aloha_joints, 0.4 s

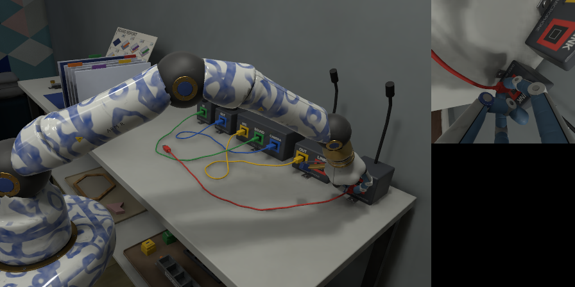R joints 33 55 4 62 29 33 -51, 732 -311 50, 62 -1 -79, 79 0 62, 20, tips 0 28 102, 13 2 144, -13 2 144. Torso joints 437. Base. Camera -18 -616 513, 60 67 -44, 75 -65 4
[0.569, 0.961, 0.062, 1.074, 0.505, 0.576, -0.895, 0.14, 0.000, 0.028, 0.102, 0.013, 0.002, 0.144, -0.013, 0.002, 0.144, 0.437, 0.000, 0.000, 0.000]

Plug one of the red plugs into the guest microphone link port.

[0.544, 1.007, 0.040, 0.985, 0.492, 0.611, -0.856, 0.04, 0.000, 0.028, 0.102, -0.010, -0.001, 0.132, 0.009, -0.002, 0.132, 0.437, 0.000, 0.000, 0.000]
